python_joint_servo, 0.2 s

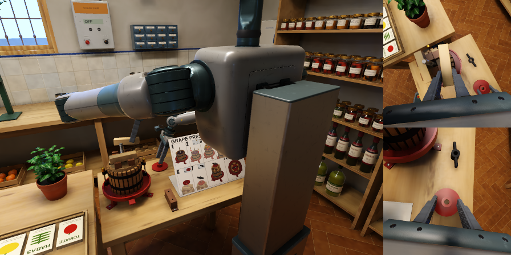R joints 54 14 -79 65 -111 57 -31, 665 24 820, 8 38 -92, 98 -21 0, 58. L joints 74 30 -85 108 -113 111 139, 570 200 1051, 7 37 -93, 90 -43 -10, 29. Torso joints 882. Base. Camera -385 484 1528, 76 -51 -40, -56 -83 -1
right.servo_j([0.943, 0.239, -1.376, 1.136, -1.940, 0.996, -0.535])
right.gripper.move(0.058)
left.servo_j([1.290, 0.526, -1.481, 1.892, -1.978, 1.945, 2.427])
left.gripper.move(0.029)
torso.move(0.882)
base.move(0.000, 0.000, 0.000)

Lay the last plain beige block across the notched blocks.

right.servo_j([0.943, 0.240, -1.376, 1.137, -1.940, 0.997, -0.534])
left.servo_j([1.343, 0.570, -1.560, 1.841, -1.878, 1.876, 2.570])
left.gripper.move(0.000)
